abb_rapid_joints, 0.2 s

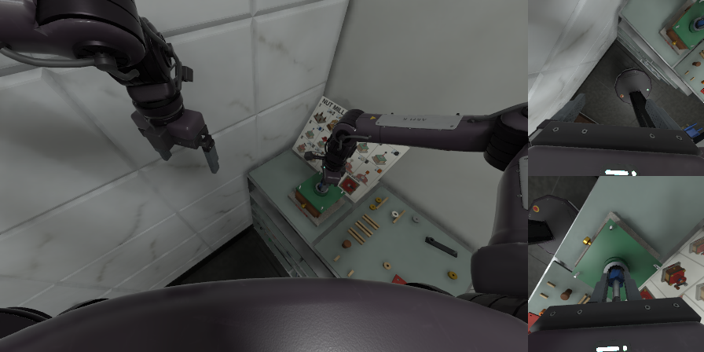R joints 96 42 -122 90 -62 4 59, 502 -253 145, -1 0 -100, 98 -20 -1, 27. L joints 150 35 -124 121 -71 42 148, 393 148 441, 0 0 -100, -34 -94 0, 110. Torso joints 888. Base. Camera 128 -4 748, 57 -2 -82, -4 -100 0
T_ROB_R: MoveAbsJ [96.3,42.0,-122.4,90.2,-62.2,4.5,59.2], vmax, fine, tool0;
T_ROB_R: g_MoveTo 26.9;
T_ROB_L: MoveAbsJ [149.8,35.3,-124.0,120.8,-70.6,42.4,148.3], vmax, fine, tool0;
T_ROB_L: g_MoveTo 110.0;
Set_torso [888.0];
Set_base [0.0,0.0,0.0];

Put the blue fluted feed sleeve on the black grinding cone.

T_ROB_R: MoveAbsJ [96.2,42.2,-122.4,90.2,-62.0,4.4,59.2], vmax, fine, tool0;
T_ROB_R: g_MoveTo 41.9;
T_ROB_L: MoveAbsJ [149.9,35.3,-124.0,120.8,-70.6,42.4,148.3], vmax, fine, tool0;
Set_base [0.1,0.0,0.0];
